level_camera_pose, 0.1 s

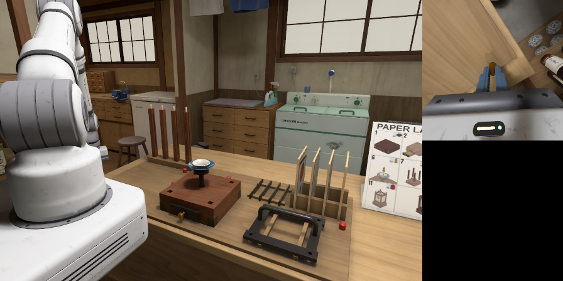R -458 435 909, -1 100 1, -89 0 -46, 11. Base. Camera 482, 0 30 95, 100 2 0
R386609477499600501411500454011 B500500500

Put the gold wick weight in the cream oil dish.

R387601477499600501411500454000
